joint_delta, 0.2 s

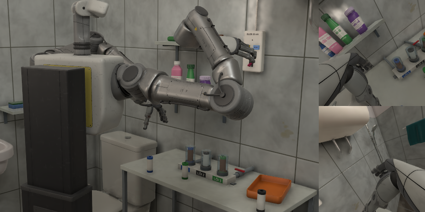R joints -38 77 102 143 -114 110 -61, 299 -526 1370, 86 -13 -49, -9 -99 10, 104, tips 9 -10 133, 25 112 135, 7 113 135, -11 113 131. L joints 103 29 -98 116 -136 65 -75, 512 -83 1012, 13 -6 -99, -91 39 -15, 104, tips 9 10 133, 25 -112 135, 6 -113 135, -11 -113 131. Torso joints 787. Base. Camera -1153 -913 1458, 88 43 -19, 44 -90 1

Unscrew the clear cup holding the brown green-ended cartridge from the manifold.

R499489493495494489490500 L501493501492505500497500 B505484479
